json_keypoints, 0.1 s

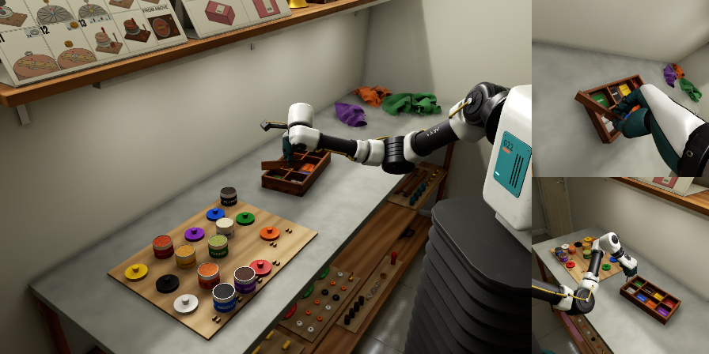R 419 -578 127, 0 0 -100, -2 -100 0, 2, tips 15 38 124, 24 54 126, 7 54 125, -10 42 56, -22 41 51. Base. Camera 631 676 792, -9 -86 -50, -99 11 -1
{"arm": {"points": [419.1, -577.7, 247.5, 419.7, -567.0, 127.5, 419.3, -588.5, 127.5], "thumb": [15.2, 37.5, 124.0], "index": [23.9, 54.2, 125.6], "middle": [6.6, 54.0, 125.4], "ring": [-10.3, 41.9, 56.3], "little": [-21.6, 41.5, 51.5]}, "base": [0.0, 0.0, 0.000]}

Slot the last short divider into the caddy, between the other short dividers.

{"arm": {"points": [394.8, -614.5, 247.4, 396.9, -604.6, 127.5, 393.1, -624.3, 127.4], "thumb": [16.1, 49.0, 120.2], "index": [22.8, 49.4, 123.8], "middle": [6.0, 48.1, 122.6], "ring": [-10.5, 42.2, 56.1], "little": [-21.2, 41.5, 51.3]}}
